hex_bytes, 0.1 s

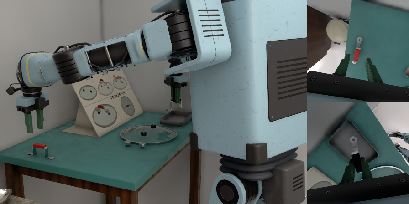R 102 422 1722, 0 100 0, 60 0 -80, 17. L -426 420 1305, 0 100 1, 45 -1 89, 41. Base. Camera 528, 0 24 97, 100 0 0

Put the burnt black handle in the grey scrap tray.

80D7FE805800800800FD6800800800800800800A04800800800
